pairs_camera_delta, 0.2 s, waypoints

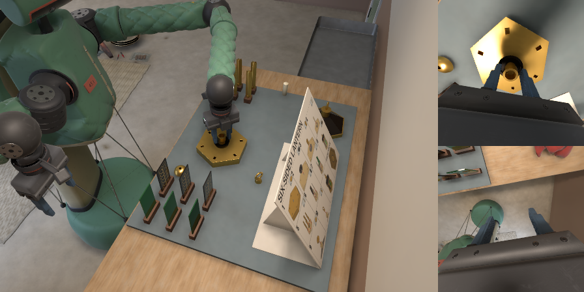R -370 116 773, 4 66 75, -29 73 -62, 72. L 10 -30 1152, 3 66 75, 93 -29 22, 40. Base. Camera 918, -3 -66 -75

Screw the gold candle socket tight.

R: position x=+0 y=+0 z=+0 | L: position x=+0 y=-1 z=-1 rotation rx=-0.5 ry=-10.9 rz=-12.4 | base forward=+0 left=+0 turn_left=+0.0
